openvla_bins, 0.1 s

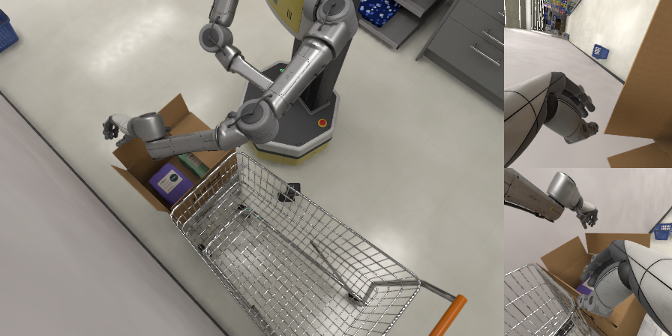R -69 -96 1316, -31 90 30, -95 -32 0, 23, tips 15 27 134, 25 67 135, 7 66 134, -11 63 131. L -471 -99 1296, -54 57 61, 58 78 -22, 19, tips 16 -35 134, 25 -71 135, 7 -69 135, -11 -69 132. Camera 2022, 0 -35 -94

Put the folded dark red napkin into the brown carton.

115 128 125 140 122 116 56 128 129 127 128 128 128 128 128 128 128 128 128 131 130 118 128 128 128 50 128 128 128 128 129 128 128 128 128 128 128 128
